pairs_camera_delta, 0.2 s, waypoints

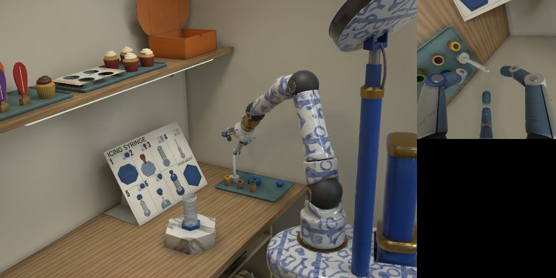R 118 23 2111, -23 50 84, 17 -83 54, 59, tips 0 -37 146, 33 18 146, -33 19 146. Camera 940, -4 -94 -35

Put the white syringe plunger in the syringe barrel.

position x=-2 y=+9 z=+11 grip=-16 thumb thumb_x=+0 thumb_y=+11 thumb_z=+0 index index_x=-10 index_y=-5 index_z=+0 middle middle_x=+9 middle_y=-5 middle_z=+0
